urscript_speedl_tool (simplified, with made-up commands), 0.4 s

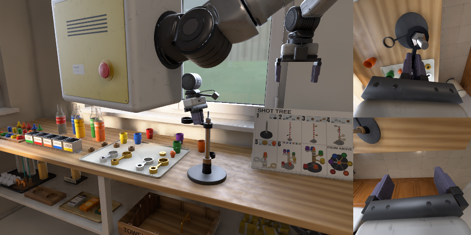R 374 56 754, 0 100 0, 96 0 -28, 94. L 93 256 986, 18 97 -18, -70 0 -71, 7. Base. Camera 1294, 0 23 97, 100 0 0

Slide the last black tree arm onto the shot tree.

right: speedl(in_tool([0.000, 0.000, 0.000, 0.00, 0.00, 0.00]), a=5)
right: rq_move(0)
left: speedl(in_tool([-0.039, 0.001, 0.148, 0.00, 0.00, 0.00]), a=5)
left: rq_move(255)
set_base([0.000, 0.000, 0.000])
